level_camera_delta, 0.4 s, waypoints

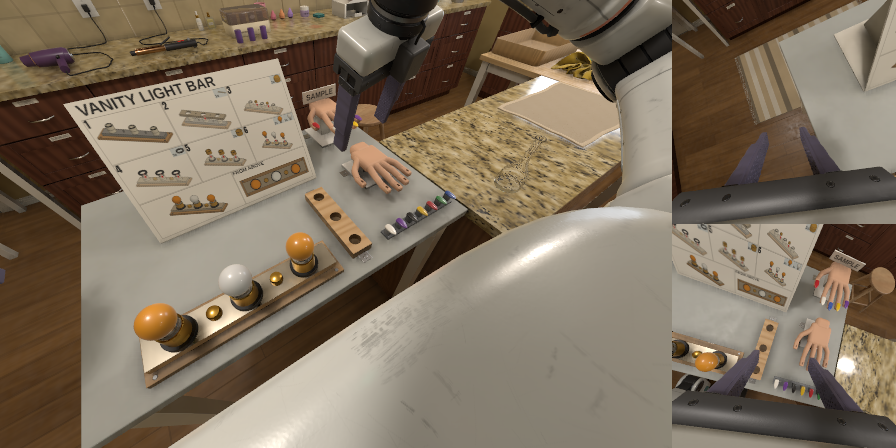R 45 221 387, -12 94 32, 74 -13 66, 90. L -569 341 158, -23 94 25, 92 13 36, 57. Base. Head -32 52. Camera 1331, 0 78 62, 100 0 0

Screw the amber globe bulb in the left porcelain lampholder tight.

done
